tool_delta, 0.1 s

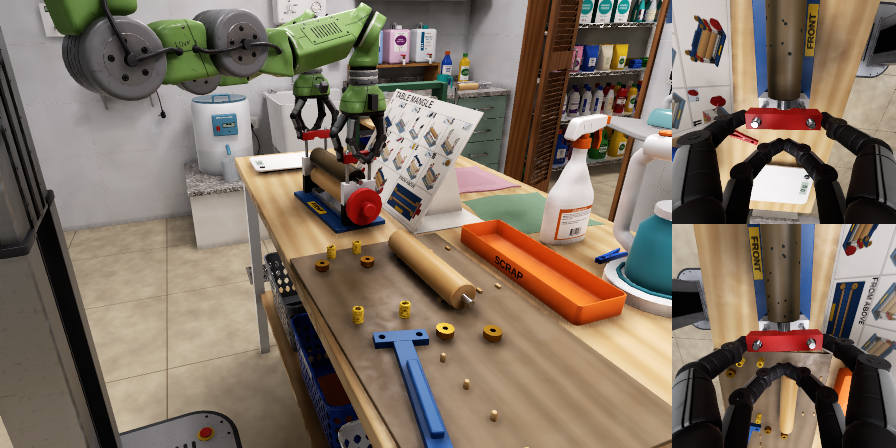R 54 263 963, 0 100 0, 91 0 41, 74, tips 18 -44 146, 18 46 147, -18 4 147, -18 -6 146. L -65 266 1224, 0 100 0, -91 0 -41, 74, tips 18 44 146, 18 -46 147, -18 -5 147, -18 5 147. Base. Camera 443, -1 40 91, 100 1 0

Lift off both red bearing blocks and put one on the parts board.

R500500477500500500485t500519498i500470496m500473484r500526485 L500499477500500500485t500479497i500530495m500528483r500472484 B500500500
